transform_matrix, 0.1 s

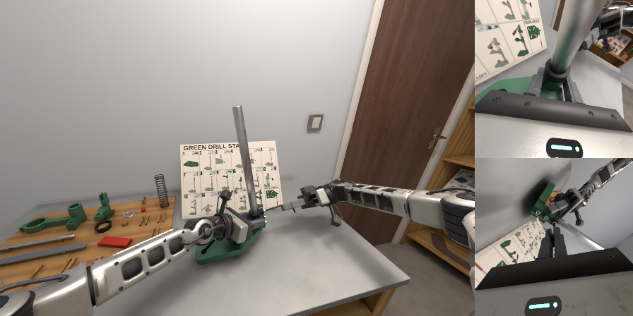R 438 -382 110, 27 95 -17, -67 31 67, 4. L 470 -287 74, 17 -93 -33, -97 -21 8, 37. Base. Head -27 21. Camera 124 -43 448, 83 -42 -35, -45 -89 0
right matrix: -0.691 -0.671 0.268 0.438 0.064 0.312 0.948 -0.382 -0.720 0.672 -0.173 0.110; gripper: 0.004
left matrix: 0.145 -0.974 0.173 0.470 -0.311 -0.211 -0.927 -0.287 0.939 0.081 -0.334 0.074; gripper: 0.037
base: 0.000 0.000 0.000
head: -0.469 0.361

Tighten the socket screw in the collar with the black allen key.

right matrix: -0.448 -0.852 0.270 0.439 -0.034 0.318 0.948 -0.382 -0.893 0.415 -0.171 0.110; gripper: 0.000
left matrix: 0.142 -0.974 0.175 0.470 -0.307 -0.211 -0.928 -0.285 0.941 0.078 -0.329 0.076; gripper: 0.000
